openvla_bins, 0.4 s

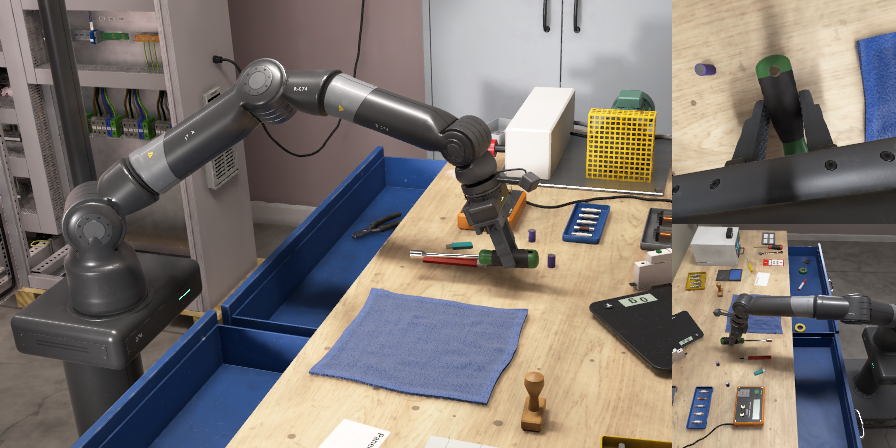R 305 56 1715, 39 88 28, -33 41 -85, 33. Camera 989, -7 -91 -41

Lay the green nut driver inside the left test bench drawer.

88 82 152 120 81 107 0
